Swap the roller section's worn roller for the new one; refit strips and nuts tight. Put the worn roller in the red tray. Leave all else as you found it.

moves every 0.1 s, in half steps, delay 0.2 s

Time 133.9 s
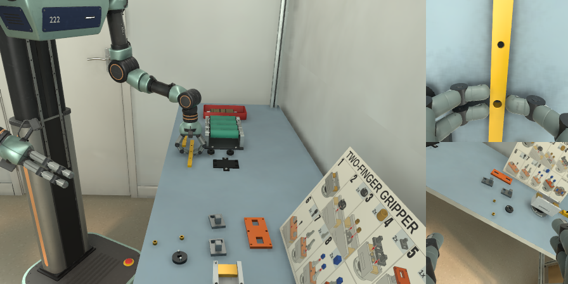C524 R419604422583556507535459416126t500425646i512574647m488574647e308521419 L485654561503600500400503499015t500517629i512485631m488485631e413576593

Lt500498498i500502498m500502498
Lt500495496i500504497m500504496
Lt500493496i500505497m500505497
Lt500493497i500506498m500506498
hold
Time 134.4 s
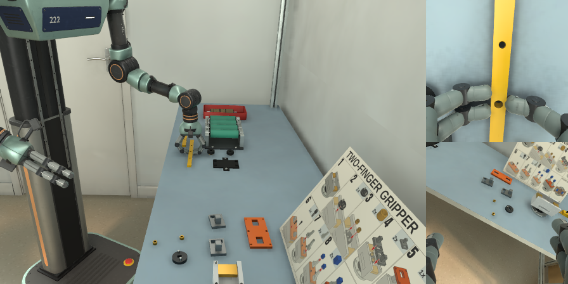C524 R419604422583556507535459416126t500425646i512574647m488574647e308521419 L485654561503600500400503499013t500517628i512487630m488487630e413576593

hold
hold
Lt500493497
hold
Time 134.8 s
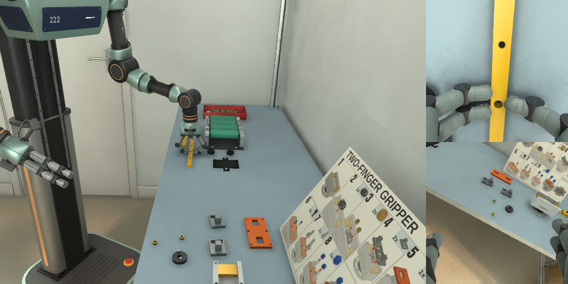C524 R419604422583556507535459416126t500425646i512574647m488574647e308521419 L485654561503600500400503499011t500516629i512488630m488488630e413576593

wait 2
L498494501
L498486501
L499472502
L499452504
L499430502
